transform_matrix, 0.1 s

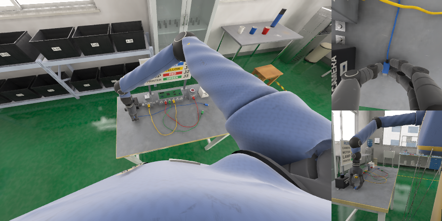R 621 219 22, 0 0 -100, -97 -24 0, 14, tips 0 -21 176, 15 17 178, -15 15 178. Camera 126 -8 880, 53 -5 -85, -9 -100 0
matrix: 0.236 -0.972 -0.001 0.621 -0.972 -0.236 0.002 0.219 -0.002 0.000 -1.000 0.022; gripper: 0.014; thumb: 0.000 -0.021 0.176; index: 0.015 0.017 0.178; middle: -0.015 0.015 0.178

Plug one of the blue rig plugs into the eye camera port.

matrix: 0.236 -0.972 -0.006 0.620 -0.972 -0.236 -0.001 0.218 -0.001 0.006 -1.000 0.019; gripper: 0.000; thumb: 0.000 -0.009 0.173; index: 0.015 0.008 0.174; middle: -0.015 0.007 0.175
